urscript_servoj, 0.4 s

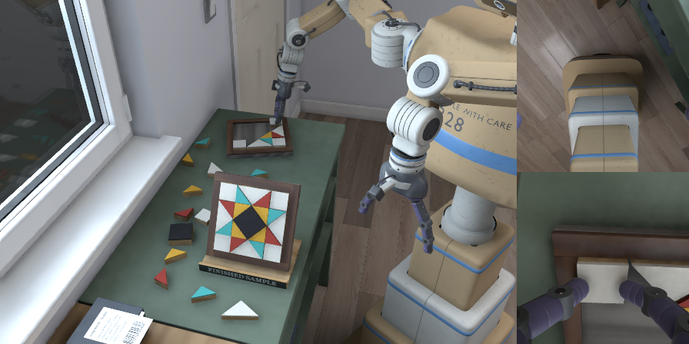R joints 80 128 -120 85 -40 10 -1, -9 -717 868, 16 -13 -98, 63 78 0, 23, tips 0 -19 146, 0 21 147. L joints 122 -13 -107 81 -71 34 -85, 347 -11 1073, 0 0 -100, 0 -100 0, 126, tips 0 75 146, 0 -74 147. Torso joints 556. Base. Camera 985 342 1730, -52 -61 -60, -75 66 -3
servoj([1.4007, 2.2348, -2.1002, 1.4832, -0.6898, 0.1694, -0.0124]) # right
rq_move(208) # right
set_thumb([0.000, -0.019, 0.146]) # right
set_index([0.000, 0.021, 0.147]) # right
servoj([2.1259, -0.2255, -1.8606, 1.4152, -1.2341, 0.5870, -1.4779]) # left
rq_move(0) # left
set_thumb([0.000, 0.075, 0.146]) # left
set_index([0.000, -0.074, 0.147]) # left
set_torso([0.556])
set_base([0.000, 0.000, 0.0000])

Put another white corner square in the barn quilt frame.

servoj([1.4032, 2.2345, -2.1045, 1.4820, -0.6884, 0.1680, -0.0125]) # right
rq_move(202) # right
set_thumb([0.000, -0.024, 0.146]) # right
set_index([0.000, 0.024, 0.147]) # right
set_base([0.000, 0.000, -0.0004])
